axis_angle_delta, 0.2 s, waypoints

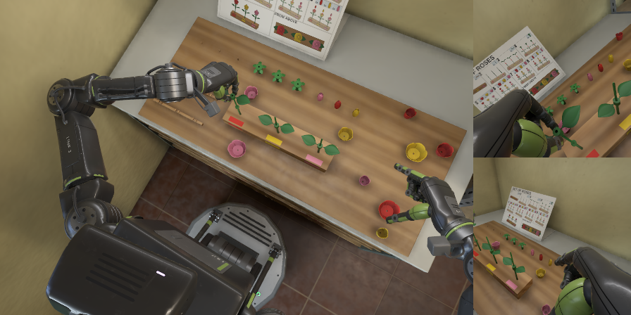R 419 -318 277, -9 53 -84, 95 30 8, 72, tips 15 -12 123, 16 105 124, 6 44 74, -10 40 66, -22 39 60. L 479 143 208, 0 -13 -99, -98 21 -2, 2, tips 15 -34 125, 16 -57 127, 7 -44 68, -10 -41 60, -22 -41 54. Base. Camera 231 -142 1017, 12 22 -97, 49 -86 -14

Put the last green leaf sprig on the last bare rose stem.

right position: 0.0 0.0 0.0; gripper: 7.2; thumb: 0.0 0.0 0.0; index: 0.0 0.0 0.0; middle: 0.0 0.0 0.0; ring: 0.0 -0.1 0.0; little: 0.1 0.0 0.0
left position: 0.1 0.0 -1.7; gripper: 0.0; thumb: 0.1 -0.7 -0.2; index: 0.1 0.8 -0.2; middle: 0.0 0.0 0.0; ring: 0.0 0.0 -0.1; little: 0.1 0.0 -0.1
base: 0.0 0.0 0.0
